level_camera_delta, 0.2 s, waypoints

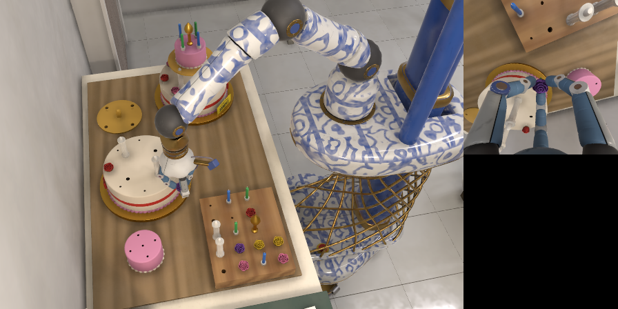R -130 1056 715, 0 100 0, -65 0 -76, 20, tips 0 -18 146, 15 8 146, -17 10 146. Base. Camera 1217, 0 79 61, 100 0 0

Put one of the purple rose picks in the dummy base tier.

R481494504500469501485t500512494i485492491m515491492 B500500500
